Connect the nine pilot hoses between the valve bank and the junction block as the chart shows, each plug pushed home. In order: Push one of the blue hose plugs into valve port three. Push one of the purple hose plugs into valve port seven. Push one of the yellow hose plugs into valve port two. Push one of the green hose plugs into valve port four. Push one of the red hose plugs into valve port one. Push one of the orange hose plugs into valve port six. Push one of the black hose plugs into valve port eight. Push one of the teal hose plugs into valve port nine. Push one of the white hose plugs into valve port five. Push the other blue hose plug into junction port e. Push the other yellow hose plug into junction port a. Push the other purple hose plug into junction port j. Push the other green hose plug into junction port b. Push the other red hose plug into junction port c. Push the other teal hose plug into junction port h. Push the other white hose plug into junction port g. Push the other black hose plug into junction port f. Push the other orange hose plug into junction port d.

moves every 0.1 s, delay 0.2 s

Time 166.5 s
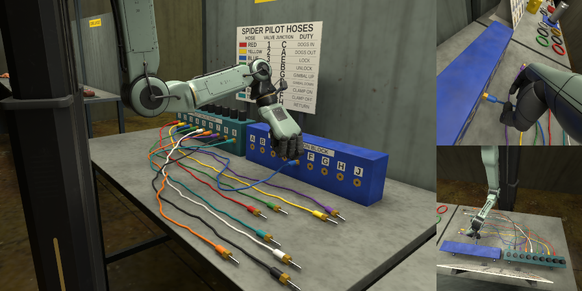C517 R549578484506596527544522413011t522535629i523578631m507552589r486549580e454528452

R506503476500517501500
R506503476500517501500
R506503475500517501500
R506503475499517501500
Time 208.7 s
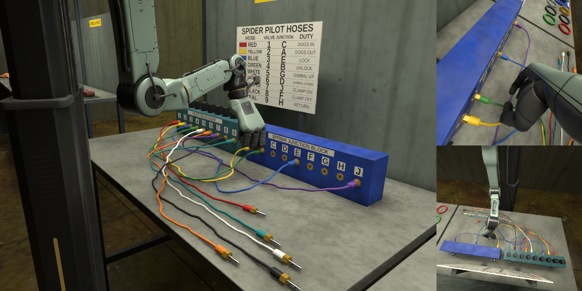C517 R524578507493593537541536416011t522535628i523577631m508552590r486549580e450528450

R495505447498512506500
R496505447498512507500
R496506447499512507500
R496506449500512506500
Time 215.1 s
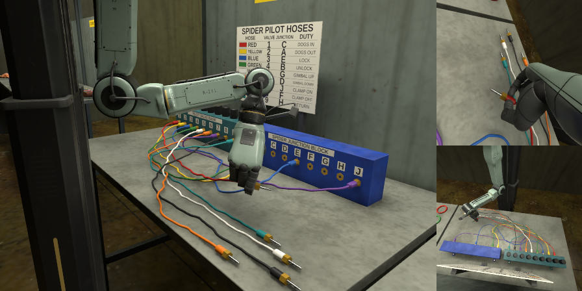C517 R519585446497594533477532408002t522540628i525569631m508554575r486551568e438527449

R503495549500483496500
R503496550501483494500
R503496550502483494500
R503495551502483494500
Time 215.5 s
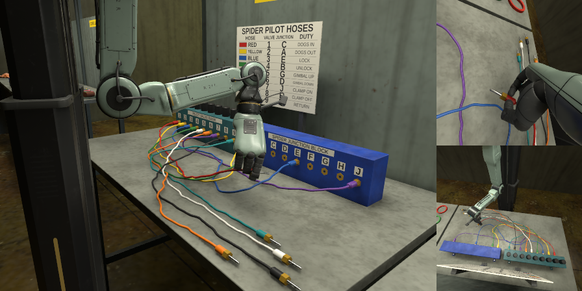C517 R521583466493595531504531405002t522540628i525569631m508554575r486551568e439527446

R503495552502483495500
R504497551503482495500
R506503548504482496500
R507510543504483497500
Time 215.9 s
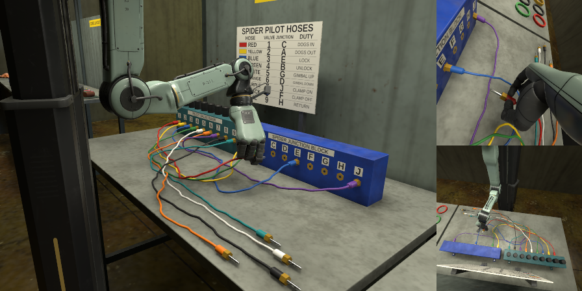C517 R523581489493595531532531410002t522540628i525569631m508554575r486551568e445527446

R509516530503486498500
R509519517503490499500
R506514507503495500500
hold
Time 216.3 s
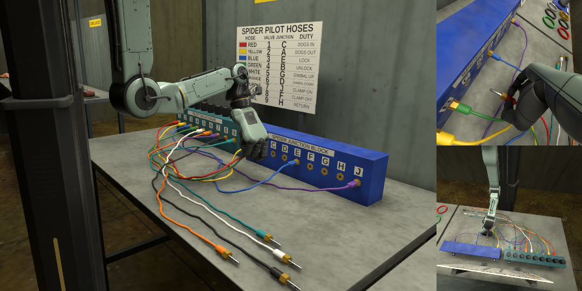C517 R526587503488594532551533421002t522540628i525569631m508554575r486551568e449528449

hold
hold
R505501504
R510502507500501499500
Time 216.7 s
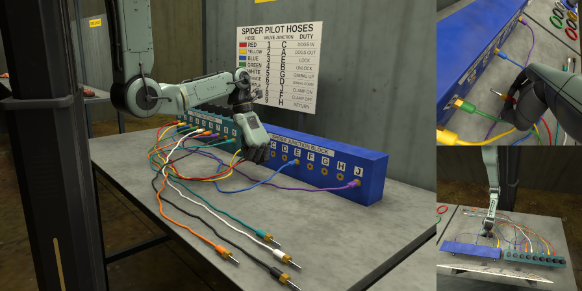C517 R526588503488594533552534422002t522540628i525569631m508554575r486551568e449528449

R513502509
R513502510
R512501510501501499500
R510500508
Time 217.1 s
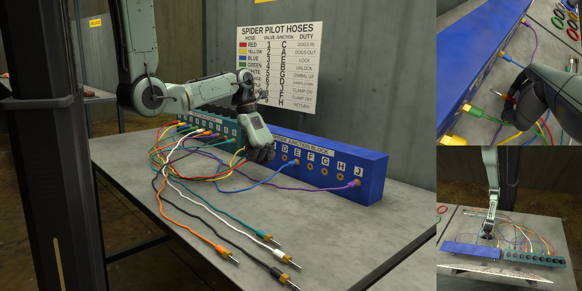C517 R532589507489594533552534421002t522540628i525569631m508554575r486551568e454528453

R508499506
R507499505
R507500504
R505500504
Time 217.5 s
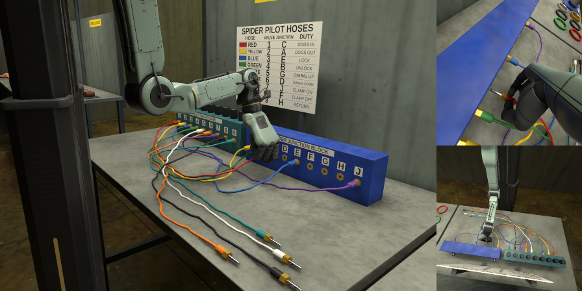C517 R536589510490593534551534421002t522540628i525569631m508554575r486551568e457527456

R502500502
hold
hold
R503500502t502509497
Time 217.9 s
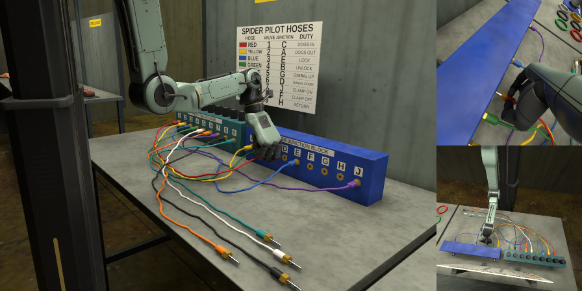C517 R537589511490593534551534421002t522540628i525569631m508554575r486551568e458527457

R507500505
R508499506t502508497i501492495
R508499506500500500500t502506498i501494497
Rt501502499i501498499
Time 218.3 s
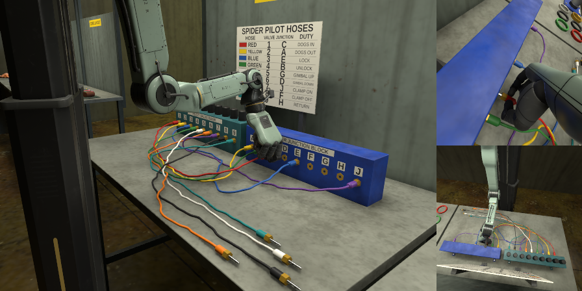C517 R539589512490593534551534421003t522540629i524569631m508554575r486551568e460527459

R501499502t501500500i501500500
R500498501t500499500i500501500
R497499498
R486500490502499497500t500498500i500501500
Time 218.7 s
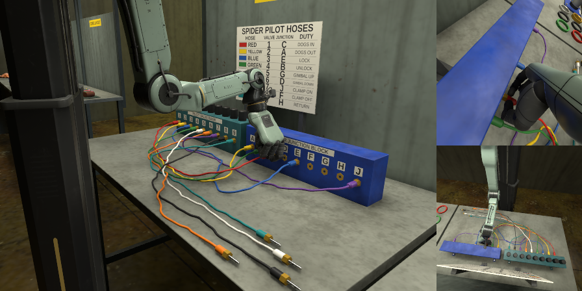C517 R540589513490594534551534421004t522539629i525571631m508554575r486551568e461527459

R477501482504497494500t500503500i500499499m499499514r500497512
R482501486504498495500t500506500
R493502496
Rt500504500m500500503
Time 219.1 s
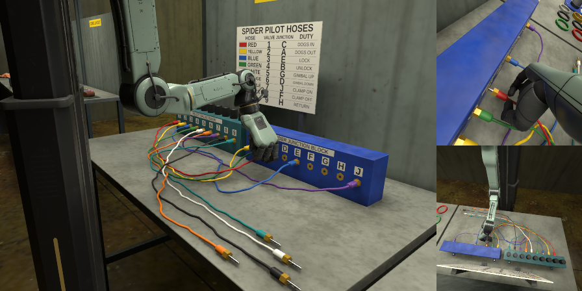C517 R533589508495593538555534424001t522542629i525571631m508552587r487548577e451528451

Rt500503500
R501500502t500503500
Rt500504500
Rt501504500
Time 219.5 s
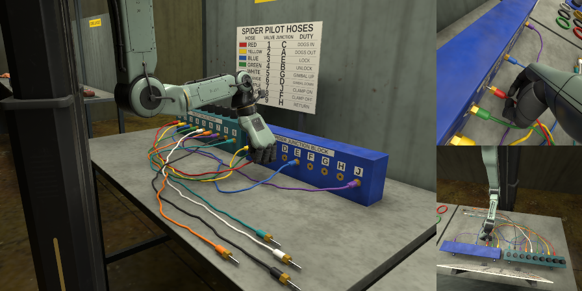C517 R533590509495592538555534424000t522547629i525570631m508552589r486548580e451528451

Rt500504500
Rt500504499
Rt500505499
R500500500
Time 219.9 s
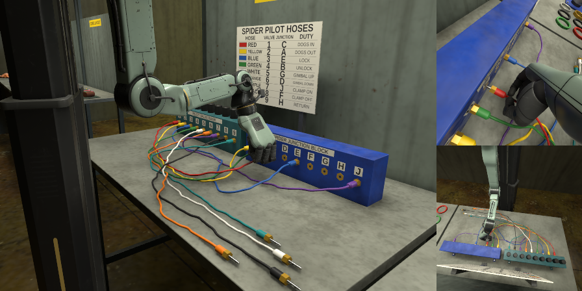C517 R533589508495592538555534424000t522550629i525570631m508552589r486548580e451528451

R500500501t501503498i500497499
R501500503t502510493i502489495m500500497r500500497
R505500505t503516489i503483491m500500496r500500496
R509499508t503519488i503482490m500500496
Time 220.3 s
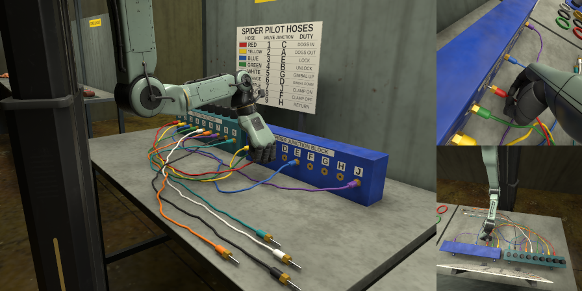C517 R533590509495593538555534424000t522550629i525570630m508552588r486548578e451528451

R512499510t503519488m500500496r500500497
R515499512m500500496r500500497
R516499513m500500496r500500497
R517498514m500500496r500501497
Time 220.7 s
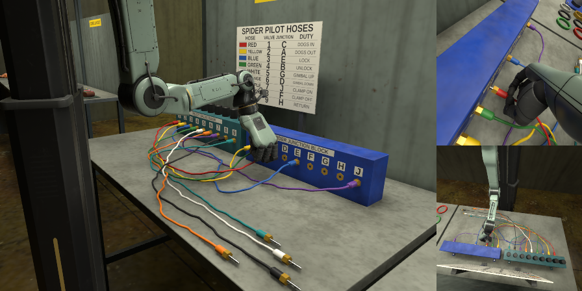C517 R535590510494593537555534424000t522551629i526569630m508552583r486549574e454527454

R513499511m501500496r500501497
Rm501500497r500501497
Rm500501497r500501497
hold
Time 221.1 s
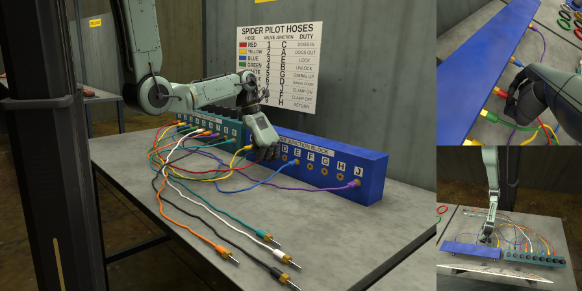C517 R536590511494593537554534423000t521551629i526569630m508552578r486550570e456527455

Rm500501499r500502498
R511499510t504518488
R505499505t504510492i501488493m500500503r500500502
R500499501t502496498i499499498m500498508r500499506
R499500501t502486500i498507500m500499508r500496509
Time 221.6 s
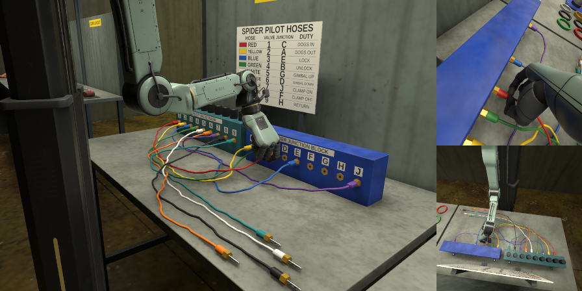C517 R536589511495593538554534423000t521551629i526569630m508554577r486552568e455527454

R500499501t502485501i497510501m500500507r500497508
R499497500t500488501m500501506r500499506
R499495499t500496500i499503500
R499491499
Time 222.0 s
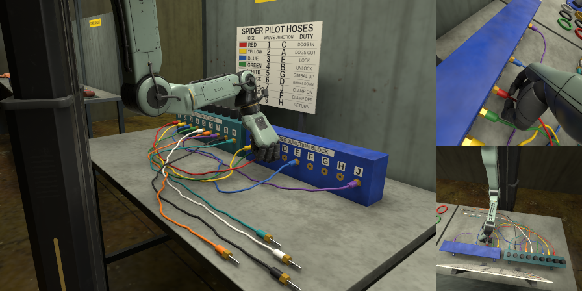C517 R536589511495592538555534424008t523537629i524577630m508552586r487548577e454528454

R498487498i500499500
R495481495499503501500
R492477489498507501500
R492481476498512500500
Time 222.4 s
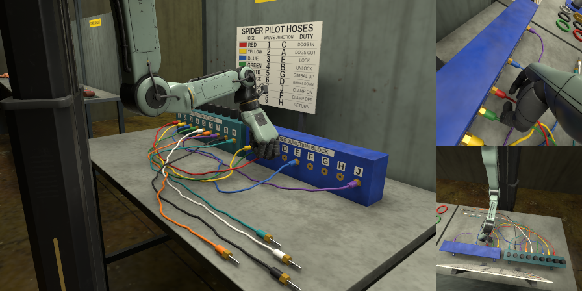C517 R535585510495592538555534424011t523535628i523578630m508553589r486548579e453528453

R493489464497517500500
R493497459497518501500
R494501457497518501500
R495503457497519501500
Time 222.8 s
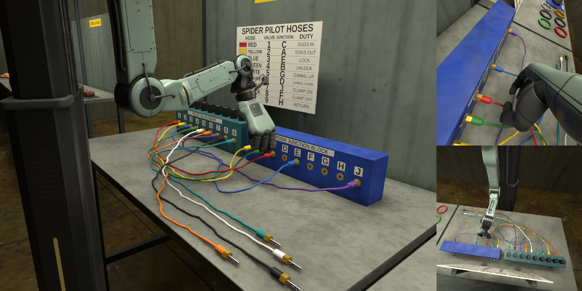C517 R531577496503594535535532412011t523535628i523577631m508553589r486548579e449528449

R495503457496519501500
R496503457496518500500
R496503457496518500500
R495503457496518500500
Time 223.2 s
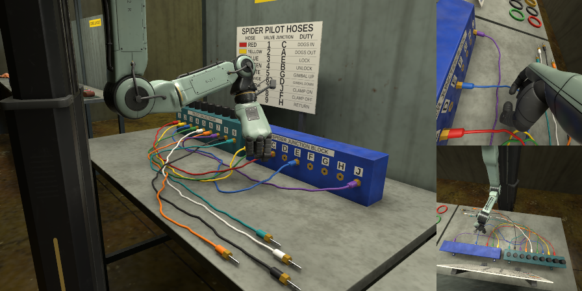C517 R529579477511595529509528404011t523535628i523577631m508553589r486548579e443527446

R494503458495518500500
R495504458495519500500
R497504457495519500500
R496503457496518501500
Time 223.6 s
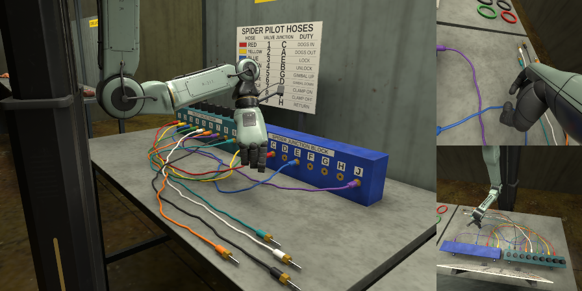C517 R527580461516596521486524404011t523535628i523577631m508553589r486548579e439527446

R495503458496518501500
R495503458495519501500
R496503458495519501500
R497504457495518501500
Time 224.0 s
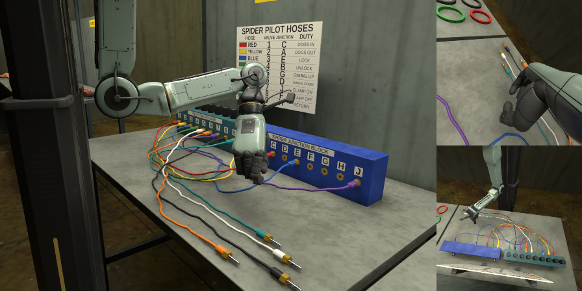C517 R525581442520597512460519410011t523535628i523577631m508553589r486548579e439527448

R497505458495518501500
R496510462495518502500
R495515469495518502500
R496520481496515502500
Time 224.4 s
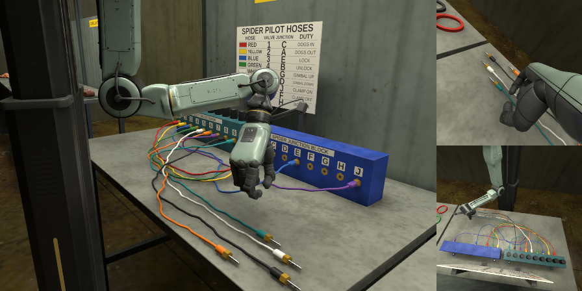C517 R523584422519598500434513426011t523535628i523577631m508553589r486548579e444527450

R498521491497510502500
R500513497498505501500
hold
hold
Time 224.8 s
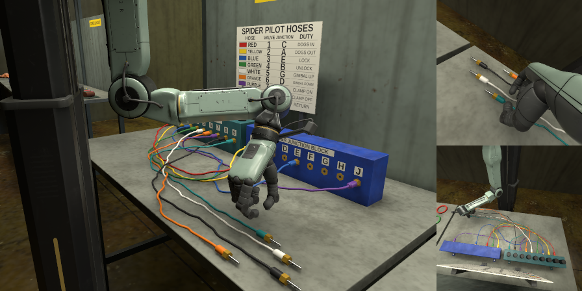C517 R522592416516598493423508437011t523535628i523577631m508553589r486548579e448528450

hold
R501507495500501501500
R502514491500502502500
R502518491500502503500
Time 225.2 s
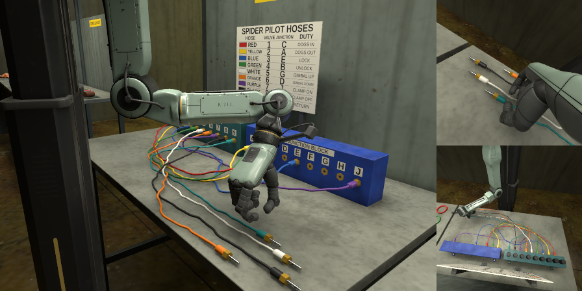C517 R522592416516598493422508437011t523535628i523577631m508553589r486548579e449528450

R501520492
R500517496
R499513499t499501500i500498500
R499507500t500504500i501495500
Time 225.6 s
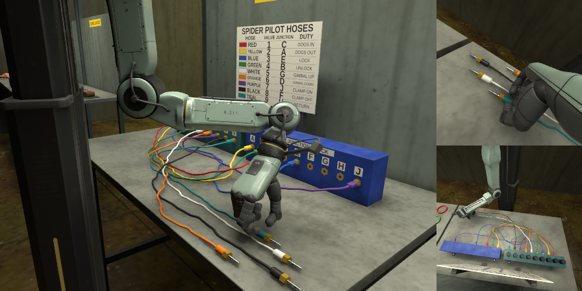C517 R523600412513599493421506439011t523535628i523577631m508553589r486548579e453528450

R500503501500500500500
R501503501t500503500i500501500
Rt500502500
R502503501500501500500
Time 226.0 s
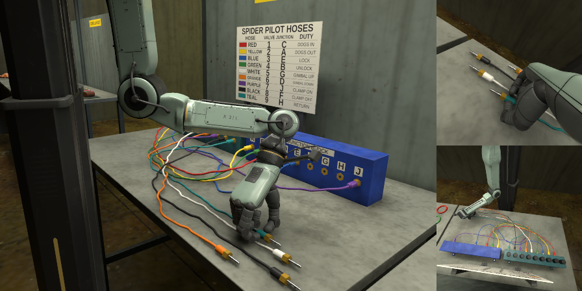C517 R522602412513599492421505439006t523538628i524575630m508553589r486548579e453528450

Rt500502500i500501501
Rt500503500i500501501
hold
Rt500502500i499501501
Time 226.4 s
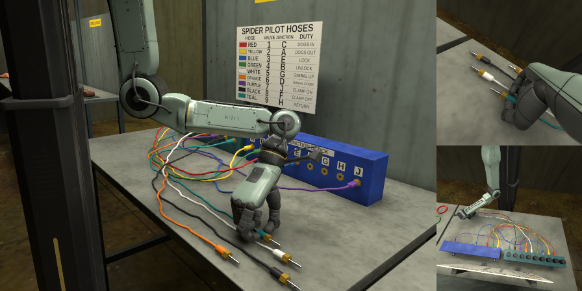C517 R522602412512599491420504440005t523540629i524577629m508553589r486548579e454528450

Rt500502500
Ri499501501
Rt500502500i500501501
Rt500502500
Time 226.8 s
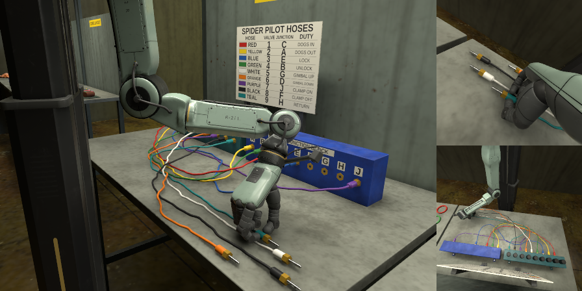C517 R522602412512599491420504440003t523543629i524577629m508553589r486548579e454528450

Rt500502500
R500502500501499500500t500500499i500499501
Rt500501498i500498500m500499499r500500498
Rm500499497
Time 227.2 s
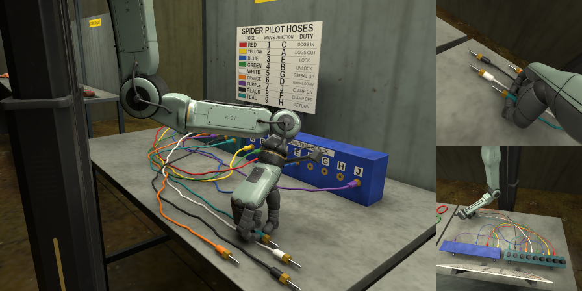C517 R522602412512599491420504440001t523545629i524578629m508553589r486548579e454528450

Rr500500498
Ri500498500r500500498
Rt500502499m500500498
R500500501i500497500r500501498
